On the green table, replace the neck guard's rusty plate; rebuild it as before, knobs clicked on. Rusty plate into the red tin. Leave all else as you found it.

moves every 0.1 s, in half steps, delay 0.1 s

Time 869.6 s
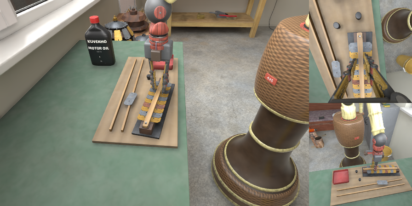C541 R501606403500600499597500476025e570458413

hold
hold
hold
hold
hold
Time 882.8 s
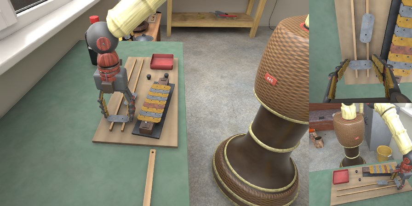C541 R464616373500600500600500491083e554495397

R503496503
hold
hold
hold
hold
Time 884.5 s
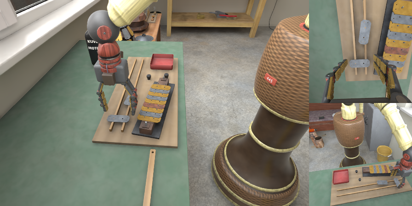C541 R467608375500600500600500490089e556488398

R577476574498508499500
R587494584496510499500
R585496582496510499500
R587496582496510499500
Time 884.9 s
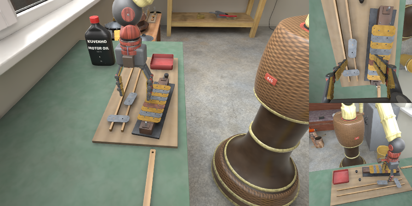C541 R481603390498600497599501484089e563470406

R584496580498508499500
R581498577498508499500
R572498567498506499500
R556500551498506499500
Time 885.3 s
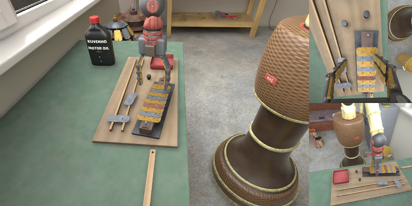C541 R498603406498600494598501478089e570458416

R537504535
R522510519
R508514508
hold
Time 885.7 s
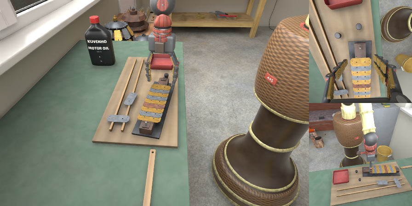C541 R504605413498600493597500476089e573455421

R502502499
hold
hold
hold
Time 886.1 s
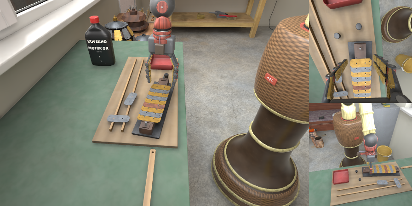C541 R504606413499600494597500476089e572456421

hold
R501498498
hold
hold
hold
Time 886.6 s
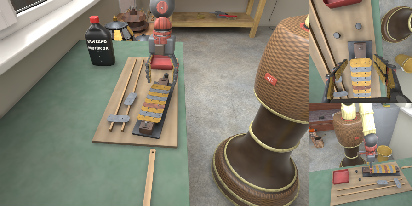C541 R504606412499600494597500476089e572456421

R502506499
R504516499500502500500
R504518499
R502510499
R502502499
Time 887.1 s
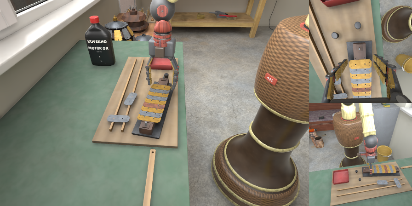C541 R504609412499600494597500476089e571458420

hold
hold
R502498499501500502486
R500498500
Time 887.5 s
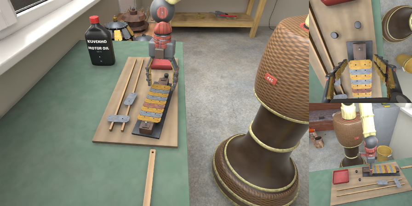C541 R504610412499600494597500476089e571459420

R502496499500500500500
hold
R502496501
hold
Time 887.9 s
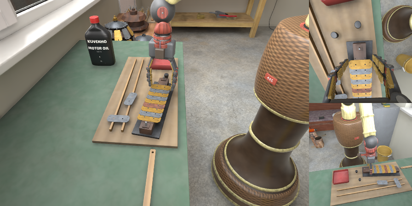C541 R504610412498600494597500476080e571459420

hold
hold
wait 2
R502482499
R499466498
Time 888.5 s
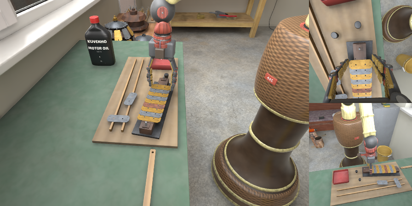C541 R504610412498600494597500476079e571459420

R487458489500498500500
R471464479502496499500
R448480461504494499500
R429492445504492499500
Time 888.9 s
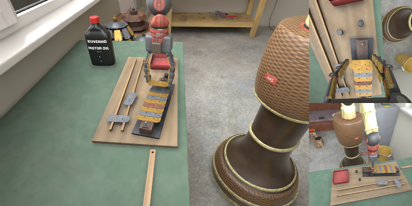C541 R500603409499600495597500477079e572456419

R418498437504490499500
R414498437502490501500
R416496438502490501500
R421500439502490501500
